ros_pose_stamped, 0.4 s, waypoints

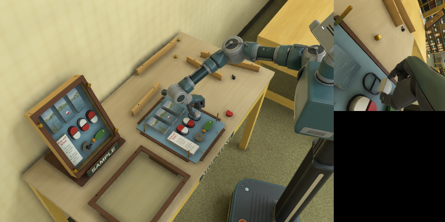R 494 -144 50, -34 15 -93, -37 -93 -2, 20, tips 15 22 124, 15 67 125, 7 46 63, -10 42 56, -22 42 51. Base. Camera 373 899 1326, 16 -61 -77, -97 -26 0
pose: {position: {x: 0.4944, y: -0.1440, z: 0.0504}, orientation: {x: -0.964, y: 0.184, z: 0.184, w: 0.045}}
gripper: {position: 0.0196}
thumb: {thumb_x: 0.0149, thumb_y: 0.0217, thumb_z: 0.1243}
index: {index_x: 0.0147, index_y: 0.0670, index_z: 0.1251}
middle: {middle_x: 0.0067, middle_y: 0.0455, middle_z: 0.0629}
ring: {ring_x: -0.0103, ring_y: 0.0422, ring_z: 0.0561}
little: {little_x: -0.0220, little_y: 0.0421, little_z: 0.0505}
base: {forward: 0.0000, left: 0.0000, turn_left: 0.000}

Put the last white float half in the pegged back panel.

pose: {position: {x: 0.4952, y: -0.1437, z: 0.0330}, orientation: {x: -0.964, y: 0.187, z: 0.186, w: 0.044}}
gripper: {position: 0.0043}
thumb: {thumb_x: 0.0159, thumb_y: 0.0396, thumb_z: 0.1202}
index: {index_x: 0.0173, index_y: 0.0502, index_z: 0.1202}
middle: {middle_x: 0.0067, middle_y: 0.0447, middle_z: 0.0636}
ring: {ring_x: -0.0105, ring_y: 0.0424, ring_z: 0.0560}
little: {little_x: -0.0216, little_y: 0.0421, little_z: 0.0503}
